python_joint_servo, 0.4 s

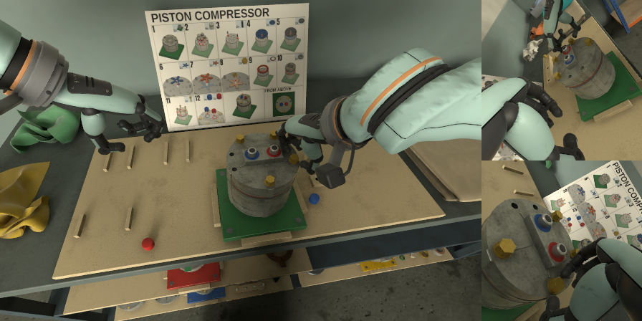R joints 110 73 -79 136 93 -76 84, 449 -100 162, 3 -5 -100, 85 53 0, 16, tips 14 19 91, 14 57 92, 5 37 57. L joints 90 84 -48 127 130 -76 26, 426 144 223, 0 0 -100, -44 90 0, 15, tips 14 -20 91, 14 -58 91, 5 -37 62. Torso joints 156. Base. Head -1 37. Camera 206 -1 461, 63 -1 -78, -2 -100 0
right.servo_j([1.928, 1.277, -1.380, 2.365, 1.624, -1.332, 1.461])
right.gripper.move(0.016)
right.move_thumb(0.014, 0.019, 0.091)
right.move_index(0.014, 0.057, 0.092)
right.move_middle(0.005, 0.037, 0.057)
left.servo_j([1.568, 1.467, -0.831, 2.222, 2.267, -1.327, 0.461])
left.gripper.move(0.015)
left.move_thumb(0.014, -0.020, 0.091)
left.move_index(0.014, -0.058, 0.091)
left.move_middle(0.005, -0.037, 0.062)
torso.move(0.156)
base.move(0.000, 0.000, 0.000)
head.move(-0.017, 0.646)

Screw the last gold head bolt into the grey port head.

right.servo_j([1.931, 1.281, -1.378, 2.365, 1.631, -1.332, 1.456])
right.gripper.move(0.013)
right.move_thumb(0.014, 0.022, 0.090)
right.move_index(0.014, 0.057, 0.091)
right.move_middle(0.005, 0.036, 0.062)
